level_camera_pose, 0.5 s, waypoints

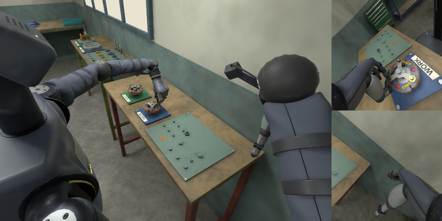R 247 316 303, 0 100 0, 83 0 56, 96, tips 15 -12 123, 21 106 124, 4 106 125, -13 107 122, -28 104 102. L -41 605 902, 0 100 0, -49 0 87, 2, tips 18 -34 107, 19 -56 108, 6 -44 65, -10 -43 58, -21 -41 52. Base. Camera 672, 0 60 80, 100 0 0
R562579326500600500583500556096t500500500i500500500m500500500r500500500l500500500 L490651475500600500451500587002t500500500i500500500m500500500r500500500l500500500 B500500500

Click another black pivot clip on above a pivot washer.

L489653476500600500451500587000t500497498i500504498m500500499r500500499
